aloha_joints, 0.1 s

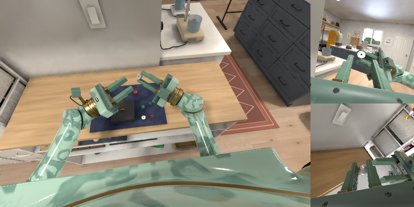R joints -2 -3 -10 107 -98 55 24, 432 -5 260, 52 80 29, -38 52 -77, 19. L joints 1 22 -20 110 134 -46 98, 406 53 259, 41 -88 26, -90 -43 -2, 38. Torso joints 448. Base. Camera 101 -9 620, 51 -7 -86, -13 -99 0
[0.013, 0.380, -0.341, 1.918, 2.334, -0.796, 1.705, 0.35, -0.037, -0.058, -0.173, 1.866, -1.703, 0.955, 0.419, 0.17, 0.448, 0.000, 0.000, 0.000]

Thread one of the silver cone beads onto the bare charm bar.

[0.013, 0.380, -0.340, 1.917, 2.335, -0.796, 1.704, 0.35, -0.038, -0.058, -0.172, 1.865, -1.698, 0.958, 0.407, 0.15, 0.448, 0.000, 0.000, 0.000]
